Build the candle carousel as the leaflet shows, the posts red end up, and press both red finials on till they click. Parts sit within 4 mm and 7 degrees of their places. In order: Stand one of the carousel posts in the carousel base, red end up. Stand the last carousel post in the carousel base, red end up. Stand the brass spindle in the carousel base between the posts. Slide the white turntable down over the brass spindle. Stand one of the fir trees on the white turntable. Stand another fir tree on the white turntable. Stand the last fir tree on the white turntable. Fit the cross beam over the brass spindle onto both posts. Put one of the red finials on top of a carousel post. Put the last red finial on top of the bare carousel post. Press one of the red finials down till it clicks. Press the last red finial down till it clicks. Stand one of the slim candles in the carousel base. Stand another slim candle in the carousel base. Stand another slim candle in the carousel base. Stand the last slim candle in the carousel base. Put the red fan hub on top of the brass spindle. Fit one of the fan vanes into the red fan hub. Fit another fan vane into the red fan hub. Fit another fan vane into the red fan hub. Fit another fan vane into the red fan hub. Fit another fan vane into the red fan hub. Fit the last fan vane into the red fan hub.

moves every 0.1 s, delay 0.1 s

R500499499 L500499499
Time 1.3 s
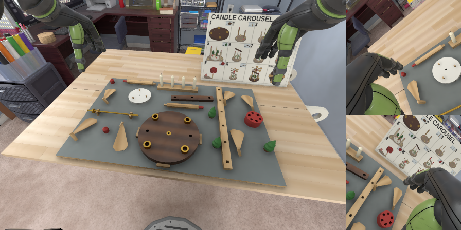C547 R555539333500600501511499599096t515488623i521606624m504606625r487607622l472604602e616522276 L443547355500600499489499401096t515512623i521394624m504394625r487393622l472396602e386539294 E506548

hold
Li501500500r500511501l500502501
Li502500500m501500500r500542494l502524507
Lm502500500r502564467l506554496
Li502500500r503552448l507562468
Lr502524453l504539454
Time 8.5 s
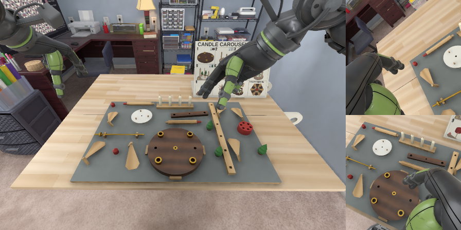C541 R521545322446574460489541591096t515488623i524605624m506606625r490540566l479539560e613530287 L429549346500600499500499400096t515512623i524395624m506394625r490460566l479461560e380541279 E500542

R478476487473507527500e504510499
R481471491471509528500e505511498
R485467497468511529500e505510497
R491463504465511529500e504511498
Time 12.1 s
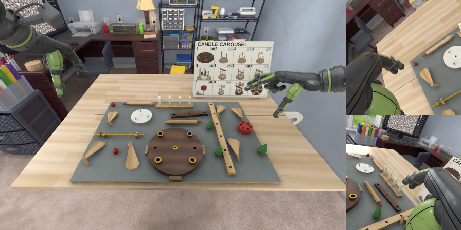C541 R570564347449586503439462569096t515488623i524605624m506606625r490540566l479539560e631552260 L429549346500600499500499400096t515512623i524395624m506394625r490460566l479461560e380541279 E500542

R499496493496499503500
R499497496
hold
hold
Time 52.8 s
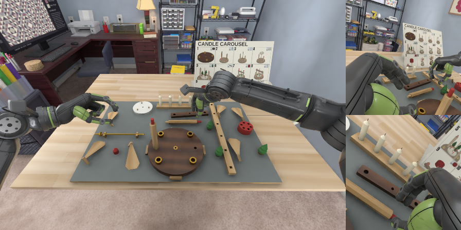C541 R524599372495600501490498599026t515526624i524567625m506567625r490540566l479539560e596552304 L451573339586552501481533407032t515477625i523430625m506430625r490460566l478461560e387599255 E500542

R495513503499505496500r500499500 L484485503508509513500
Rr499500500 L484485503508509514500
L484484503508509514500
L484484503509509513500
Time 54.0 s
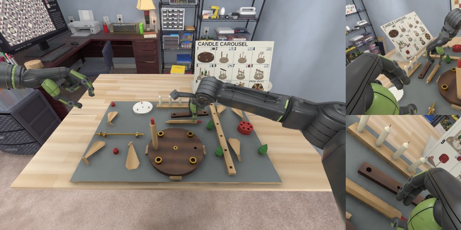C541 R521604373500600500496500600027t515526624i524568625m506567625r490540566l479539560e589554308 L434561343556583497441537429032t515477625i523430625m506430625r490460566l478461560e383580273 E500542

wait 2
R502500499 L503499499
hold
R502499499
hold
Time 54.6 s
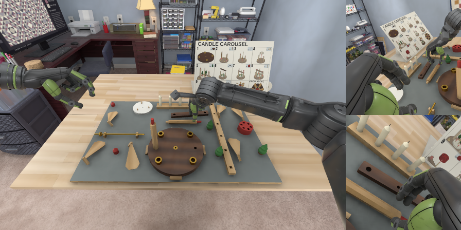C541 R522604373500600500496500600027t515526624i524568625m506567625r490540566l479539560e589554307 L434561343556583497441537429032t515477625i523430625m506430625r490460566l478461560e383580273 E500542

hold
R501508499
R501517499e497507501
R501520499e497506501
R501516499
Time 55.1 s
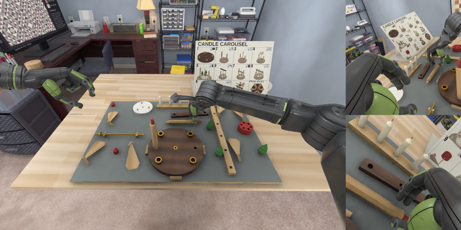C541 R522608373500600500496500600027t515526624i524568625m506567625r490540566l479539560e589556307 L434562343556583497441537428032t515477625i523430625m506430625r490460566l478461560e383580273 E500542

R501509499
hold
hold
Rt500505500i500496500m500495500
hold
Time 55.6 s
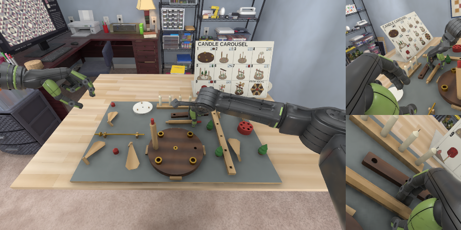C541 R522613374500600500496500600027t515526624i524568625m506567625r490540566l479539560e589558307 L434562343556583497441537429032t515477625i523430625m506430625r490460566l478461560e383580273 E500542

Rt500505500m500495500
Rt500504500i500496500m500494500
Rt500502500i500496500m500497500
Rt500499500i500496500m500500499
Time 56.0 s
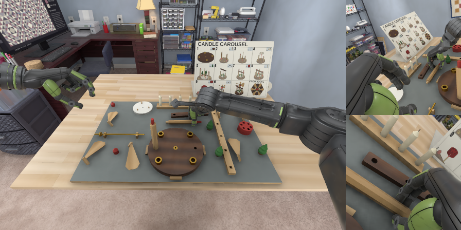C541 R522613374500600500496500600017t515531625i524563625m506563626r490540566l479539560e589558307 L434562343556583497441537429032t515477625i523430625m506430625r490460566l478461560e383580272 E500542

Rt500504499i499500500m500497499
Rt500509498i499499499m500495498r500500498l500500499
Rt501513497i499497499m500493498r501500497l501500497
Rt501513496i500495498
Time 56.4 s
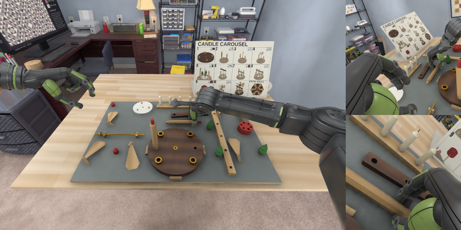C541 R522613374500600500496500600016t515530625i523562625m506561626r490540566l478539559e589558307 L434562343556583497441537429032t515477625i523430625m506430625r490460566l478461560e383580273 E500542

Rm500493497r500500497l501501497
Rr500500497l501500498
Rr500500497l500500498
Rr500500497l500500498
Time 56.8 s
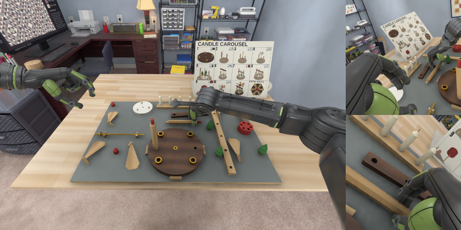C541 R522613374500600500496500600015t516532624i524562625m507561625r490540562l479540555e589558307 L434562343556583497441537428032t515477625i523430625m506430625r490460566l478461560e383580272 E500542

hold
R501497499r500501497l500501498
R501488499501500500500
R501478498502499499500
R500476495505496498500m499493497r499501498l500501498
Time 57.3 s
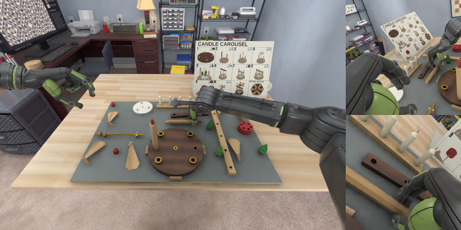C541 R522611374500600500496500600015t516532624i524562625m507561625r490541558l479541553e589557307 L434562343556583497441537428032t515477625i523430625m506430625r490460566l478461560e383580272 E500542

R500480492508492497500
R501484490511489497500
R501487489512487496500r500502499 L502498499
R501488489512486496500
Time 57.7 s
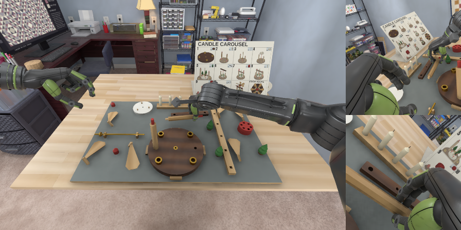C541 R522602371503599512485488598015t516532624i524562625m506561625r490541556l478542551e593554305 L434562343556583497441537429032t515477625i523430625m506430625r490460566l478461560e383580272 E500542

R500489489512487496500
R500489489512487496500
R500489489513487496500e515497490
R501489489513487496500
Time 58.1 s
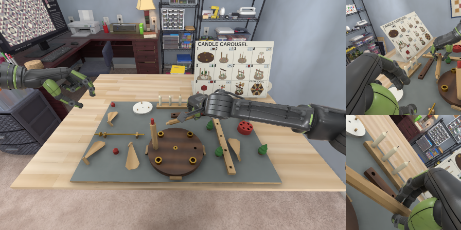C541 R522597368505595531464472589015t516532624i524562625m506561625r490543556l478542551e600553301 L434561343556583497441537429032t515477625i523430625m506430625r490460566l478461560e383580273 E500542

R501489489512487496500
R501490488512487496500
R501490488512487496500
R501491488513487496500
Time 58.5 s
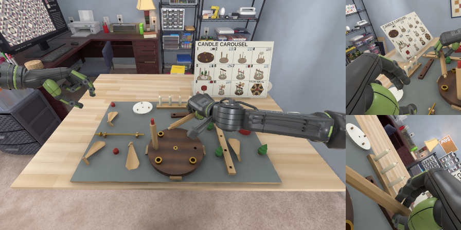C541 R522593364503586550446459573015t515532624i524562625m506561625r490543556l478542551e607553297 L434562343556583497441537429032t515477625i523430625m506430625r490460566l478461560e383580273 E500542

R501491488513487496500
R502491488512487496500
R502491489512488495500
R501492488513488495500
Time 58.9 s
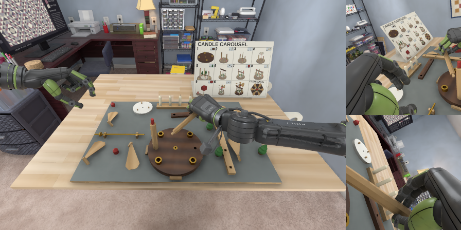C541 R522588359497575566430451552015t515532624i524562625m506561625r490543556l478542551e613555290 L434562343556583497441537429032t515477625i523430625m506430625r490460566l478461560e383580273 E500542

R501492487513487496500
R502492487513487496500
R502492488513487496500
R502492488513488495500
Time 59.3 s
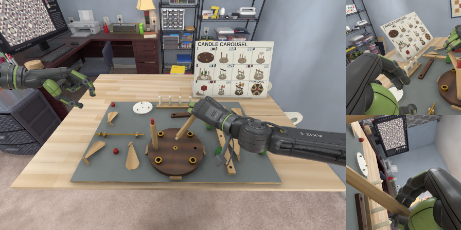C541 R522584355488561578419448527015t515532624i524562625m506561625r490543556l478542551e619557284 L434562343556583497441537429032t515477625i523430625m506430625r490460566l478461560e383580273 E500542

R502492488513488495500
R501492488512487495500
R501492488512487496500
R501492489513488496500
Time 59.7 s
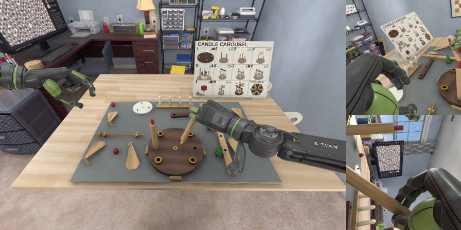C541 R521581350476546586412452501015t515532624i524562625m506561625r490543556l478542551e623559277 L434561343556583497441537429032t515477625i523430625m506430625r490460566l478461560e383580273 E500542

R502493489513488495500
R502492489513488495500
R501492489513488495500
R501493489513488495500
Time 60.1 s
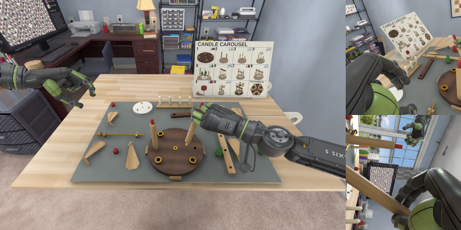C541 R521577345463531588411461476015t516532624i524562625m506561625r490543556l478542551e626565270 L434561344556583497441537429032t515477625i523430625m506430625r490460566l478461560e383580273 E500542

R502492489513488496500
R502492489513488496500e495526490
R501492490513488495500
R501495490514488495500
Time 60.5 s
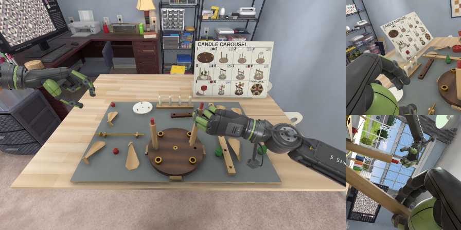C541 R522574341448516584415474453015t516532624i524562625m506561625r490543556l478542551e625576265 L434561344556583497441537429032t515477625i523430625m506430625r490460566l478461560e383580273 E500542

R501499490514488496500
R501504491512488496500
R501508493511490496500
R501512495508493497500
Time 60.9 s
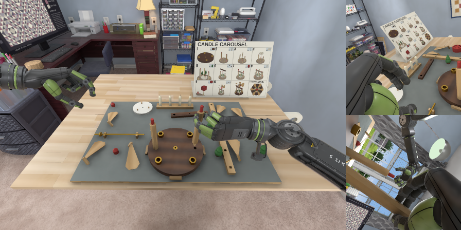C541 R522573337435504576424492435015t516532624i524562625m506561625r490543556l478542551e623582263 L434562344556583497441537429032t515477625i523430625m506430625r490460566l478461560e383580273 E500542

R500513496505496498500
R500508497502498499500
hold
hold
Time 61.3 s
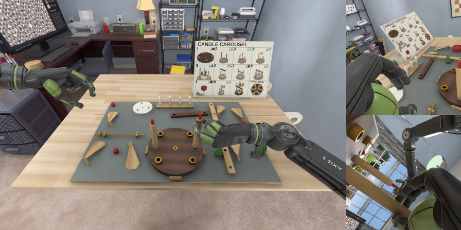C541 R521578335429500571429500429015t516532624i524562625m506561625r490543556l478542551e621585263 L434562344556583497441537429032t515477625i523430625m506430625r490460566l478461560e383580273 E500542

R501502499502500499500
R501505499504500498500
R500504499503500499500
hold
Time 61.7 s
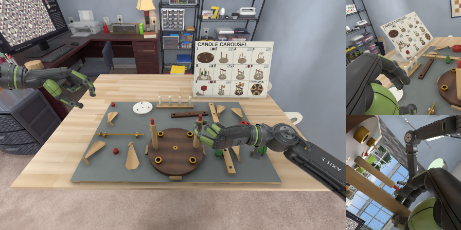C541 R522580335429499571429504429015t516532624i524562625m506561625r490543556l478542551e621586262 L434562344556583497441537429032t515477625i523430625m506430625r490460566l478461560e383580273 E500542

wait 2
R501500500
R501501500
hold
R500500499t500511497i499496499m500492497
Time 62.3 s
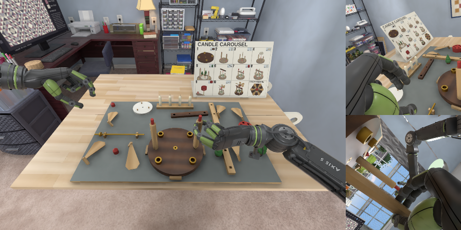C541 R522580335429498571429504429015t516532624i524562625m506561625r490543556l478542551e621586262 L434562344556583497441537429032t515477625i523430625m506430625r490460566l478461560e383580273 E500542

R500501499
R501503499
R501504499
R500505499
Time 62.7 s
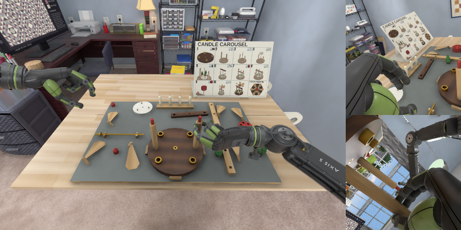C541 R522581335429498571429504429015t516532624i523562625m507561625r490543556l478542551e621587262 L434562344556583497441537429032t515477625i523430625m506430625r490460566l478461560e383580273 E500542

R500505498
R500505498
R501503499
hold
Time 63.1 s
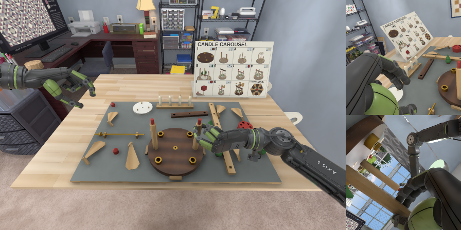C541 R521584335429498571429504429015t515531624i523562625m507561625r490543556l478542551e620588261 L434562344556583497441537429032t515477625i523430625m506430625r490460566l478461560e383580273 E500542

R501501499500500500500
hold
Rt500509498i500497500m499494498
Rt500503499i500499500m500498499
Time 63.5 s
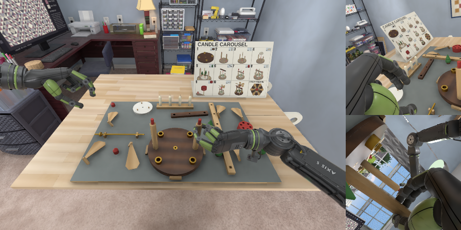C541 R522584335429498571429504429015t514531624i523562625m507561626r490543556l478542551e620588261 L434562344556583497441537429032t515477625i523430625m506430625r490460566l478461560e383580273 E500542

Rt500499500i500501500m500501500
Rt501497500i500503500m500503500
R500499499t501496500i500505500m500505500
hold
Ri500502500m500504500r500498502l500499502
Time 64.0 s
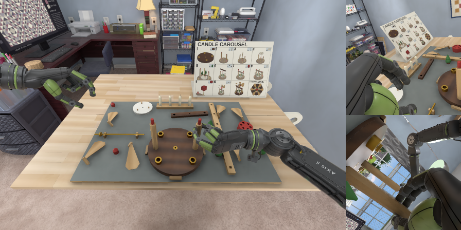C541 R522584335429498571429504429021t515528624i524565625m507564626r490543556l478542551e620588261 L434562344556583497441537429032t515477625i523430625m506430625r490460566l478461560e383580273 E500542

Rr500499504l500499503
Rr500497505l501497504
Rr500499506l501499505
Ri500501500r500500504
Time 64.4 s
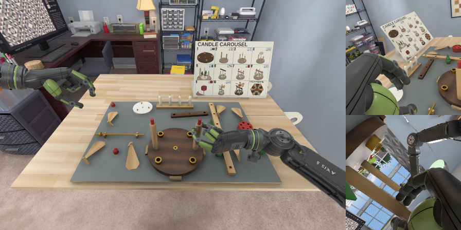C541 R521584335429498571429504429026t515526624i524567625m507567626r490541559l478540554e620588261 L434562344556583497441537429032t515477625i523430625m506430625r490460566l478461560e383580273 E500542

Rr500500504l500500503
hold
Rr500500502l500500502
Lt500503501i500495502m499504498
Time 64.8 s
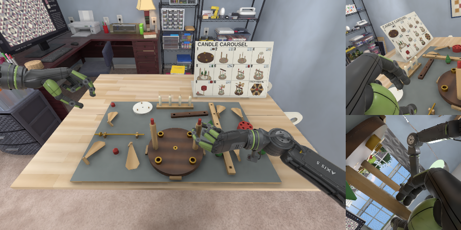C541 R522584335429498571429504429026t515526624i524568625m507568626r490540565l478539558e620588261 L434562344556583497441537429032t515477625i523430625m506430625r490460566l478461560e383580273 E500542

Rr500500501 Lt500514502i498483502m499517486
Lt500526500i495473500m499524469
Lt500530498i494473497m500519459
Lt500523497i494481496m501509469
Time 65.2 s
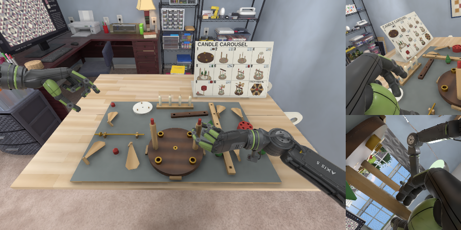C541 R522584335429498571429504429027t515526624i524568625m507568626r490540566l478539559e620588261 L434562344556583497441537428050t515495626i520408627m505451603r490460566l478461560e383580273 E500542

Lm501503481
Lm500501491
hold
hold
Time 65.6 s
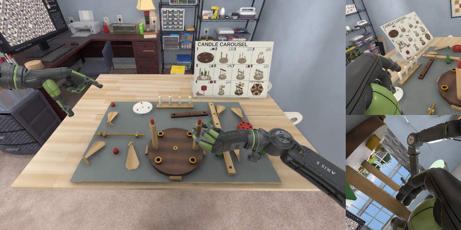C541 R522584335429498571429504429027t515526624i524568625m507568626r490540566l478539559e620588261 L434562344556583497441537428072t515512623i516395624m506456576r490460566l478461560e383580273 E500542

R510499490 L502507500500496503500t500496501i500504501
R519498482499500500500 L505517502499492506500t500485501i499516500
R524497485494501500500 L508523503497489509500t500484500i499517497
R526496493489503501500 L508526504497486510500t500487496i500515492
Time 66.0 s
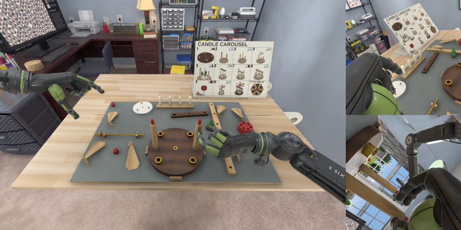C541 R527584331429500571429502429027t515526624i524568625m507568626r490540566l478539559e623586256 L435567345551586500445533423057t515503624i515406625m506456575r490460566l478461560e382581271 E500542

R527496501485504501500 L508529506497485511500t500490491i501513484
R527495504483504501500 L508530506496485511500t500489484i501511487
R526495506482504501500 L508529506496486511500t501490486i501510491
R525495505482504500500 L508529505497486511500t501489491i501510498
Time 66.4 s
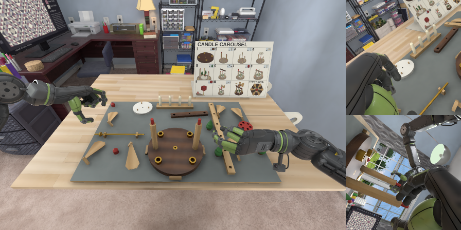C541 R539583332433516573425485435027t515526624i524568625m507568626r490540566l478539559e629577251 L438581348535594504459519411032t516487613i516423609m506456575r490460566l478461560e381581268 E500542

R523494505483504500500 L509529505497485511500t501490497i502512500
R521494505483504501500 L508529505497485511500t501488499i501510500
R519494504482505501500 L508529506496485511500i501506500
R517493505482506501500 L508530506496486510500t501494500
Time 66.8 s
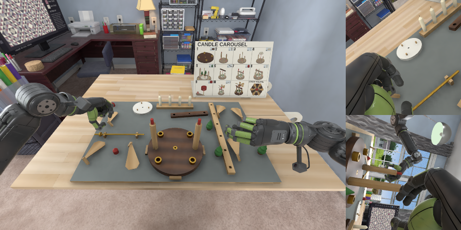C541 R549582334437535570422468446027t515526624i524568625m507568626r490540566l478539559e631569250 L441594351518598505478509403013t517474607i518436608m506456575r490460566l478461560e383583271 E500542

R514493505483506501500 L507528506497487510500t500496500
R513492504483506501500 L506524505497488509500t499504499i500503498m500500499
R512491504483506501500 L505517503498491507500t500501500i500501500
R512492504483506501500 L503511501499494505500t500501499i500502499
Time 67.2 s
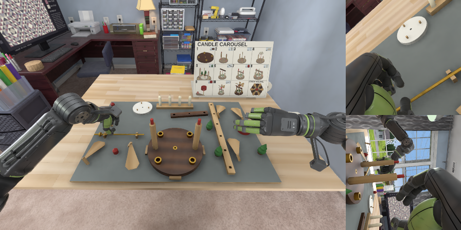C541 R555580336443553563419455464027t515526624i524568625m507568626r490540566l478539559e632564249 L443606353503600501496501400010t517472606i518438607m506456574r490460566l478461560e390588277 E500542

R512492504483506501500 L501505500499497502500t501496499i501503499m500500499r500500498l501499498
R511491504483506501500 Lt500500499i500501500m500500501r500500501l501500500
R511490505483507501500 Lt500498499i500502499m501500500r500500499l500500499
R511490505483507502500 Lt500499501i499498501m500500501r500500501l500500501
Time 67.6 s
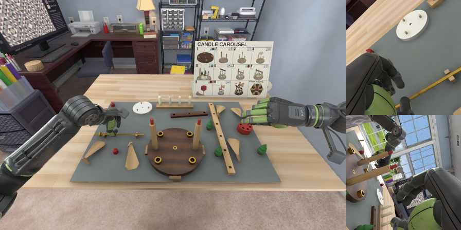C541 R561577338447567552417447484027t515526624i524568625m507568626r490540566l478539559e632561250 L444608353500600500500500400007t517470605i518439607m506457574r490460565l479461559e392589279 E500542

R512490505483507502500
R511490504483507502500
R510490504484508502500
R509489504484508502500
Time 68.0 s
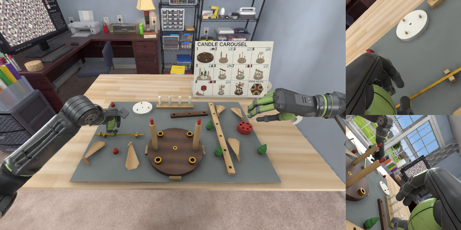C541 R566573340450578538418443508027t515526624i524568625m507568626r490540566l478539559e632560252 L444608353500600500500500400007t517469606i518438608m506457574r490460566l479461559e392589279 E500542

R508489504484508502500
R507489504484508502500
R505488503484508503500
R503488503484509503500
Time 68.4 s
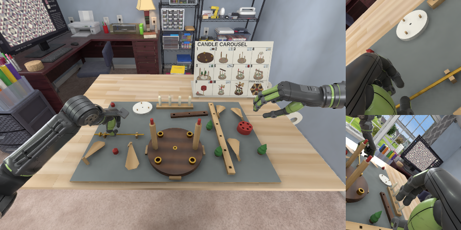C541 R570569342451584524422445531027t515526624i524568625m507568626r490540566l478539559e632559255 L444608353500600500500500400007t517469606i518438608m506457574r490460566l479461559e392589279 E500542

R501488502484509503500
R500487502484509504500
R500487502484508504500
R499488501485508504500
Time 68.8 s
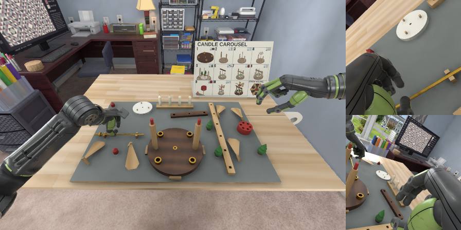C541 R571564343448585509431452554027t515526624i524568625m507568626r490540566l478539559e631558258 L444608353500600500500500400007t517469606i518438608m506457574r490460566l479461559e392589279 E500542

R499490501487508503500
R499491501490506502500
R499493500493504502500 L499499499
R499496499495503501500
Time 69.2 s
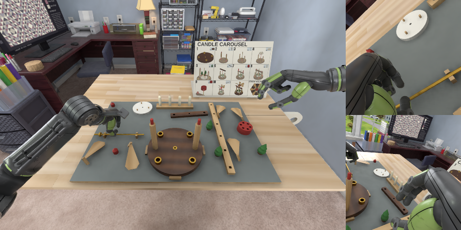C541 R571560344445584499439461569027t515526624i524568625m507568626r490540566l478539559e630557261 L444608353500600500500500400007t517469606i518438608m506457574r490460566l479461559e392589279 E500542

R499498499
R499498499
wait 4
R498498499 L498500499
L497500499
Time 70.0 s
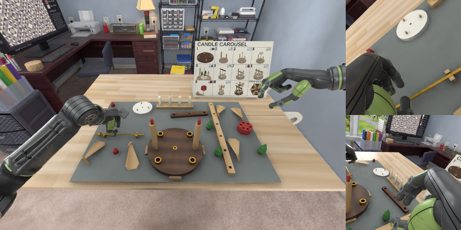C541 R571560343445583497440463571027t515526624i524568625m507568626r490540566l478539559e630557261 L444608353500600500500500400007t517469606i518438608m506457574r490460566l479461559e392589279 E500542

R498499498
hold
R499499499
L500500499
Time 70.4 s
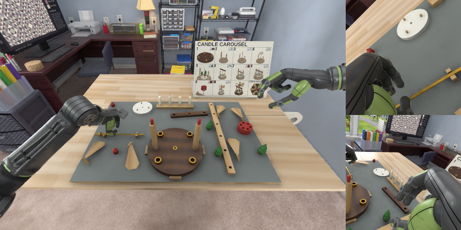C541 R570560343445583497440463571027t515526624i524568625m507568626r490540566l478539559e630557261 L443609353500600500500500400007t517469606i518438608m506457574r490460566l479461559e392589279 E500542

L500508499
L500517498
L500519498
L499516499
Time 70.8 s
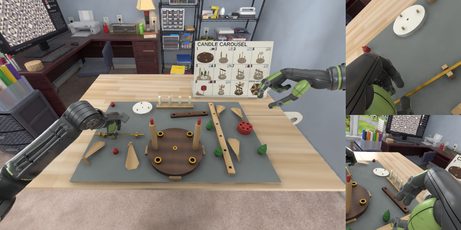C541 R570560343445583497440463571027t515526624i524568625m507568626r490540566l478539559e630557261 L444614353500600500500500400007t517469606i518438608m506457574r490460566l479461559e392591277 E500542

L499510499
hold
hold
Lt500495500i501505500
hold
